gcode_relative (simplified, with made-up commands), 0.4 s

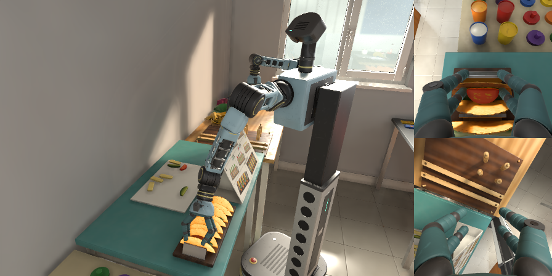R 454 -199 1147, 0 0 -100, -67 -74 0, 53, tips 19 -35 131, 19 35 131, -19 35 131, -19 -35 131. L 33 702 906, -23 52 -82, 91 40 0, 46, tips 19 31 131, 19 -31 131, -19 -37 131, -19 36 131. Base. Camera -494 1212 1629, 62 -66 -42, -72 -69 1

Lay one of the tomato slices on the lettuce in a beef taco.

T1 G91 G1 X0.0 Y0.0 Z0.0 A0.0 B0.0 C0.0 S53.5
T2 G91 G1 X0.0 Y0.0 Z0.0 A0.0 B0.0 C0.0 S73.7
T2 M100 (thumb) 0.0 16.1 0.0
T2 M100 (index) 0.0 -15.9 0.1
T2 M100 (middle) 0.0 -14.9 0.2
T2 M100 (ring) 0.0 14.8 0.2
